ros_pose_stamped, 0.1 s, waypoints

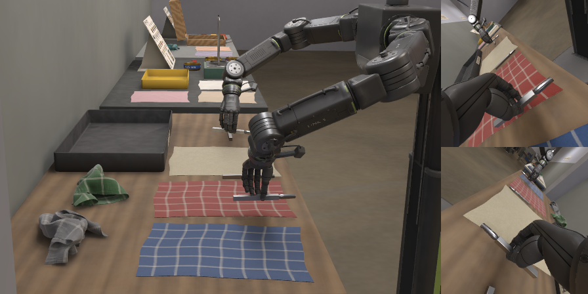R 495 -250 56, 0 0 -100, 12 99 0, 6, tips 12 30 104, 16 49 105, 3 48 105, -10 48 101, -23 44 92. L 462 392 59, 1 0 -100, -5 100 0, 6, tips 13 -28 105, 20 -46 106, 4 -47 105, -10 -48 102, -23 -43 92. Base. Camera 617 1782 570, -4 -96 -27, -100 3 1
right_pose: {position: {x: 0.4948, y: -0.2502, z: 0.0558}, orientation: {x: 0.059, y: 0.998, z: 0.001, w: 0.000}}
right_gripper: {position: 0.0063}
right_thumb: {thumb_x: 0.0124, thumb_y: 0.0298, thumb_z: 0.1037}
right_index: {index_x: 0.0161, index_y: 0.0489, index_z: 0.1055}
right_middle: {middle_x: 0.0029, middle_y: 0.0483, middle_z: 0.1051}
right_ring: {ring_x: -0.0105, ring_y: 0.0482, ring_z: 0.1011}
right_little: {little_x: -0.0232, little_y: 0.0442, little_z: 0.0919}
left_pose: {position: {x: 0.4622, y: 0.3916, z: 0.0593}, orientation: {x: -0.027, y: 1.000, z: 0.001, w: 0.004}}
left_gripper: {position: 0.0065}
left_thumb: {thumb_x: 0.0127, thumb_y: -0.0275, thumb_z: 0.1046}
left_index: {index_x: 0.0200, index_y: -0.0460, index_z: 0.1056}
left_middle: {middle_x: 0.0040, middle_y: -0.0471, middle_z: 0.1051}
left_ring: {ring_x: -0.0105, ring_y: -0.0476, ring_z: 0.1020}
left_little: {little_x: -0.0232, little_y: -0.0426, little_z: 0.0919}
base: {forward: 0.0000, left: 0.0000, turn_left: 0.000}

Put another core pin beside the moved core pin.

right_pose: {position: {x: 0.4869, y: -0.2003, z: 0.0511}, orientation: {x: 0.246, y: 0.969, z: -0.003, w: 0.003}}
right_gripper: {position: 0.0000}
right_thumb: {thumb_x: 0.0129, thumb_y: 0.0528, thumb_z: 0.0936}
right_index: {index_x: 0.0162, index_y: 0.0335, index_z: 0.0993}
right_middle: {middle_x: 0.0036, middle_y: 0.0407, middle_z: 0.1013}
right_ring: {ring_x: -0.0104, ring_y: 0.0472, ring_z: 0.1007}
right_little: {little_x: -0.0230, little_y: 0.0446, little_z: 0.0919}
left_pose: {position: {x: 0.4692, y: 0.3471, z: 0.0626}, orientation: {x: -0.145, y: 0.989, z: -0.002, w: 0.005}}
left_gripper: {position: 0.0000}
left_thumb: {thumb_x: 0.0159, thumb_y: -0.0556, thumb_z: 0.0920}
left_index: {index_x: 0.0164, index_y: -0.0303, index_z: 0.0977}
left_middle: {middle_x: 0.0036, middle_y: -0.0408, middle_z: 0.1017}
left_ring: {ring_x: -0.0103, ring_y: -0.0443, ring_z: 0.1009}
left_little: {little_x: -0.0231, little_y: -0.0433, little_z: 0.0919}
base: {forward: 0.0002, left: 0.0001, turn_left: 0.000}
